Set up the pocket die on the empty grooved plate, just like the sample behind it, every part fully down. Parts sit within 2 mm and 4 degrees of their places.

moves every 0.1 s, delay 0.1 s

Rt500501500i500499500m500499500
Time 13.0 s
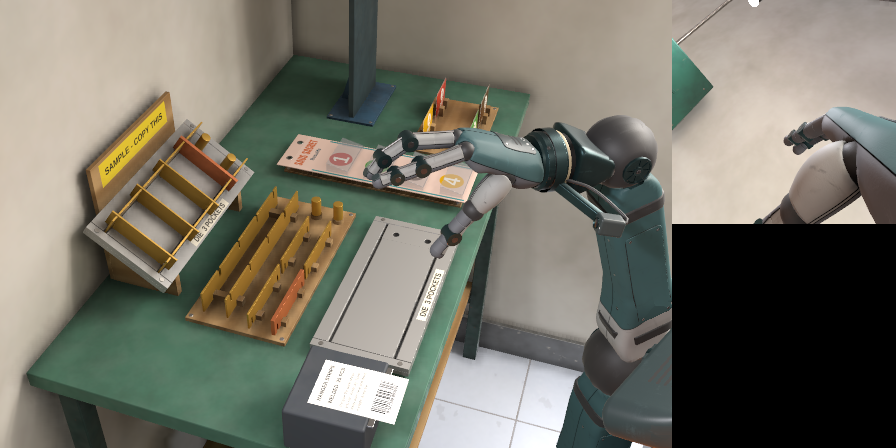C539 R519626413421554471446416492096t515488623i521606624m504606625e594709440

R499502504501501499500t500512501i500488501m500488500
R498506509502504498500t500511501i500487501
R495513520504508495500t500514501i500487501m500488500
R496513521504509495500t500512500i500488500m500488500
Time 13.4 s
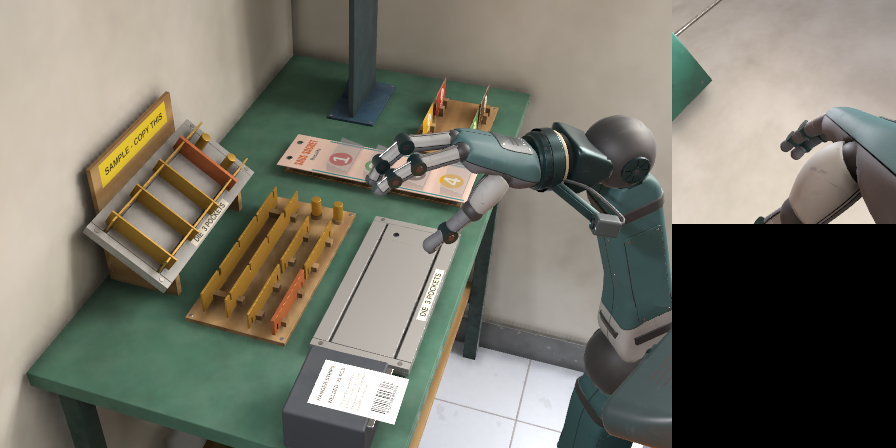C539 R518629417421558477443419493079t515500624i521593626m504595625e596709439

R497508512t500513500i500489500m500488500
R500502504t500512500i500490500m500488500
Rt500512500i500489500m500488500
Rt500510500i500488500m500488500
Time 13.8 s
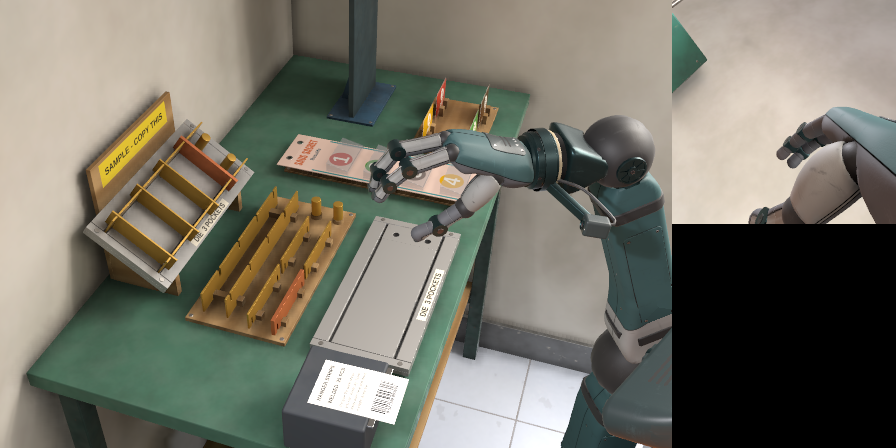C539 R518631420422560482440420494054t515512624i521581626m504582625e597709439

Rt500509500i500488500m500488500
Rt500509500m500488500
Rt500509500i500494500m500495500
Rt500503500i500496500m500495500
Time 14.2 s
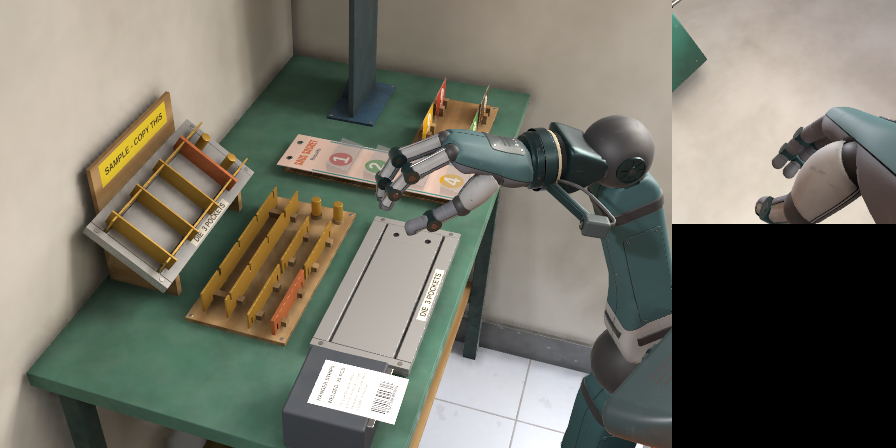C539 R518631420422560482440420494027t515525625i521568626m504567626e597709439

Rt500504500m500498500
R497501501500500499500t500505499i500495499m500496499
R490503502501502499500t500502499i500498499m500499499
R478508505501503498500t500501500i500500499
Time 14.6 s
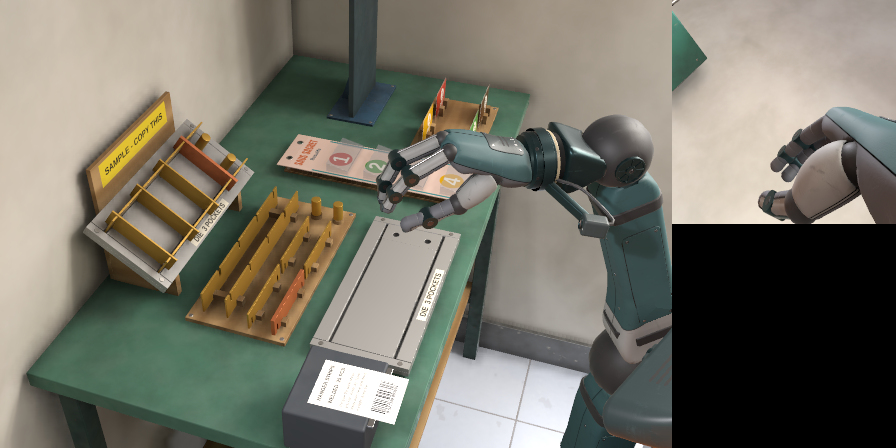C539 R516632421422561483440421494018t515530624i521563625m504564625e596709439

R462515511501506496500i500502500m500501500
R450521518501509494500
R447523525501510493500
R451524532501511493500
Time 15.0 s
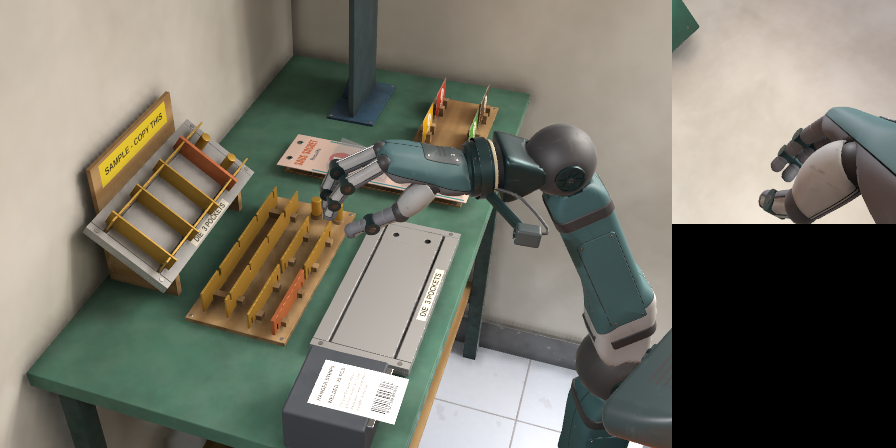C539 R497640428426567492433426500020t515529624i521565625m504564625e589709438

R453525539501512493500
R459525543501512494500
R463526548501512494500
R469525552500513494500
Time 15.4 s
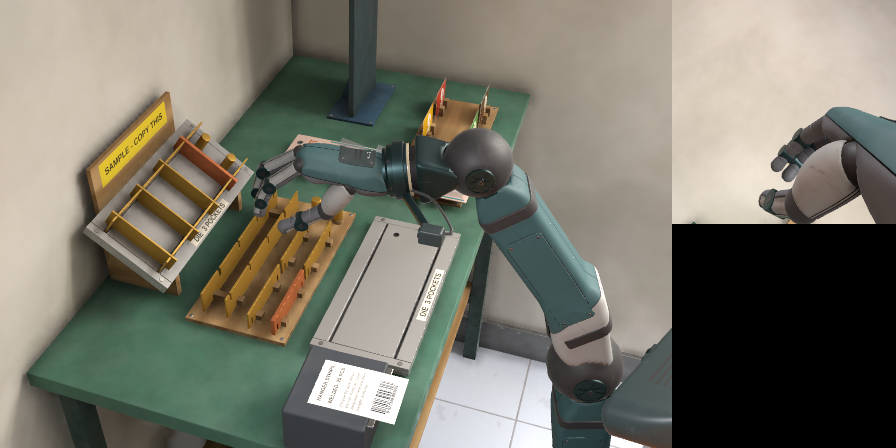C539 R481649442432573503428432509020t515529624i521565625m504564625e582709438

R474525555500513495500
R480525557500513495500
R486525559500513494500
R490526561499513494500
